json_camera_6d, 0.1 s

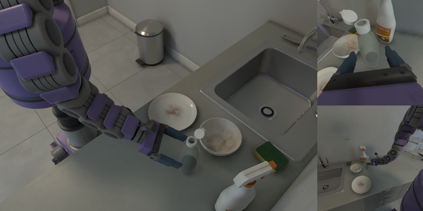R 65 141 723, 88 43 20, -24 77 -60, 85. Camera 1556, -4 -62 -78
{"arm": {"position": [0.065, 0.141, 0.723], "rotation": [0.412, -0.478, -0.776, -0.237, 0.766, -0.598], "gripper": 0.085}}

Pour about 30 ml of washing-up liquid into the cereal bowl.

{"arm": {"position": [0.094, 0.155, 0.734], "rotation": [0.412, -0.477, -0.777, -0.243, 0.764, -0.598], "gripper": 0.085}}
